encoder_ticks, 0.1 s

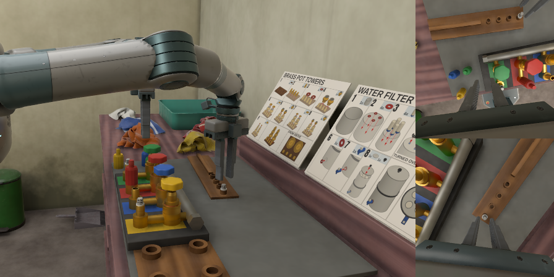R joints 102 13 -113 72 -72 75 123, 710 -59 900, 0 0 -100, 93 36 0, 28. L joints 99 35 -87 119 100 -93 -99, 505 130 987, 0 -1 -100, -5 -100 1, 32. Torso joints 650. Base. Camera 344 -1045 1277, 29 92 -25, 96 -29 4
3208,2195,761,2866,1225,2899,3450,28,3172,2452,1056,3406,3183,990,926,32,650,0,0,2048

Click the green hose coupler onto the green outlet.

3208,2195,761,2865,1225,2900,3450,28,3136,2533,1039,3391,3135,995,827,32,650,0,0,2048
